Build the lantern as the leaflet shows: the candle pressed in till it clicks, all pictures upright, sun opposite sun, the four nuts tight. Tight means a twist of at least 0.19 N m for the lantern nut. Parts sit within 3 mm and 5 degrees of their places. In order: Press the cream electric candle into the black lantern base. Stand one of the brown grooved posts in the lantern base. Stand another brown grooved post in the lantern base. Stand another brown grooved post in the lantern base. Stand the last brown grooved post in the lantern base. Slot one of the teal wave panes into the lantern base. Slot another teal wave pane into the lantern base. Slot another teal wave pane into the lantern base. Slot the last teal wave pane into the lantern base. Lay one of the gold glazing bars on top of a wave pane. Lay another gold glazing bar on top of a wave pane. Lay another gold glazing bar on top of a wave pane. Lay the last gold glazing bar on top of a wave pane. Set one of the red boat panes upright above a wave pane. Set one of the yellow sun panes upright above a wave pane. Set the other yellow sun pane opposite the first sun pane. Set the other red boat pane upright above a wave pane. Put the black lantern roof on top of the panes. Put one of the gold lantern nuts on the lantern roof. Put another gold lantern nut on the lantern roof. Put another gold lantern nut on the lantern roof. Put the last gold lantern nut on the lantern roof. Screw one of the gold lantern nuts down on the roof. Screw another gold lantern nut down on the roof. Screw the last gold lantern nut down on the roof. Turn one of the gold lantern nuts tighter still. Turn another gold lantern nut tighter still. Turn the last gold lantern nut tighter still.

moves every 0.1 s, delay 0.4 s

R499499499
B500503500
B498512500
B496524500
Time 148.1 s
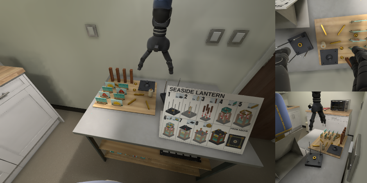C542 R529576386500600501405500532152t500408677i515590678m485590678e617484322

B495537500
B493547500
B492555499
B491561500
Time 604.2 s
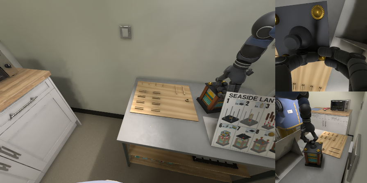C542 R626606365499600501497501400005t500483657i515502656m485520662e674493269

R496495498t500496500i500505500m500504500
R496490498t500494501i500510501m500506500
R498482499t500492501i500521503m500506499
R504474500500498500500t500495501i500518503m500502498e497488494
R514470502500493500500
R532474505500486499500i500505502
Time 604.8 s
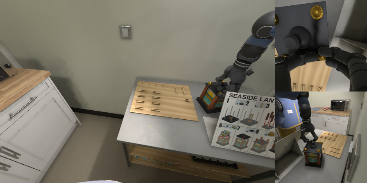C542 R625604364499600501496501400013t500479657i515506656m485523662e673493269

R546487506500481499500m500499499
R548503506500480500500
R540516504500483500500m500499500e505508498
R523518503500490499500e503509503
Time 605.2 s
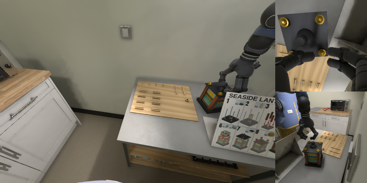C542 R635593366500600501511501401028t500474658i515524660m485525660e673488265

R508513501500496498500e502507504
R500506499
R498501499
hold
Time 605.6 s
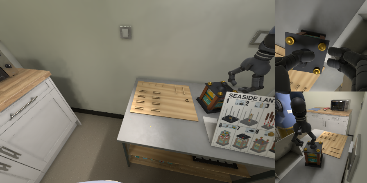C542 R649598368499600501530501405028t500474658i515524660m485525660e675490263

hold
R499504499
R499510499500499500500
R498513499
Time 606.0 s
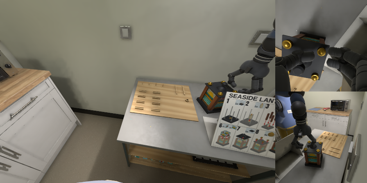C542 R649600367500600501530501405028t500474658i515524660m485524660e675491263

R498512500
R498507500
hold
R499498499
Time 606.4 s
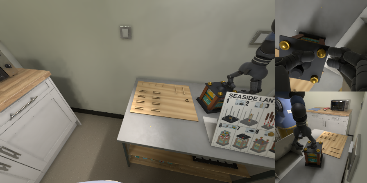C542 R649605367500600500531500405028t500474658i515524660m485524660e676493264

hold
Rt500504500i500496500m500496500
Rt500505500i500495500m500495500
Ri500495500m500495500
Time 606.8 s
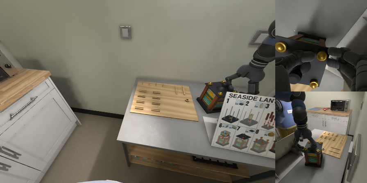C542 R649606368500600501531500405028t500474658i515524660m485524660e676494264

Rt500503500i500495500m500495500
Rt500503500i500495500m500495500
Rt500503500i500495500m500495500
Rt500498500i500495500m500495500
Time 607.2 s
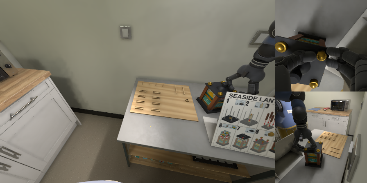C542 R649606368500600501531501405019t500478658i515519660m485520660e676494264

Ri500495500m500500499
Rt500502499i500499499m500498499
Rt500509497i500495497m500494497
Rt500513494i500492495m500490495
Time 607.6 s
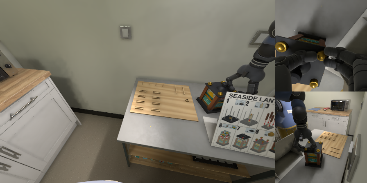C542 R649606367500600501531501405014t500479659i515515660m485516661e676494264

Rt500509496i500493496m500491496
hold
Rt500509495i500492495m500490495
R498499500501503500500t500508496m500491496
R499499500501517500500
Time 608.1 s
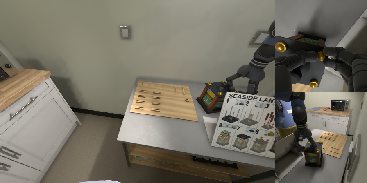C542 R649606368500600500531500405012t500481658i515514660m485516660e676494265

R499499499500532500500t500508495m500490495e503507500
R499499500500540500500t500510495i500491495m500489495
R498499500500541500500t500511494i500490494m500488494
R498499500500541500500i500489494e504510501
R499499500500541500500
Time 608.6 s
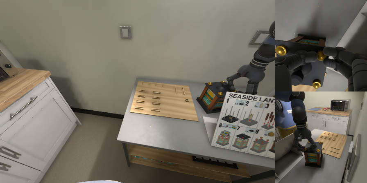C542 R649606368500600501509501400012t500481658i515514660m485516660e677495264

R498499500500541500500m500487493
R498499500500541500500e504509501
R498499500500541500500e500501501
R498499501500539500500e497493500
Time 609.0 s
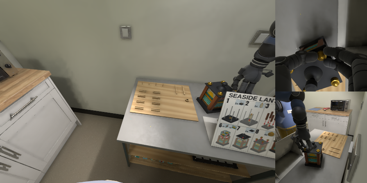C542 R650606367500600501445501416012t500481658i515513660m485517661e678498264

R497499501500525499500i500493495m500484492
R497498502500510499500
R498499502t500513494i500495498m500482491
hold
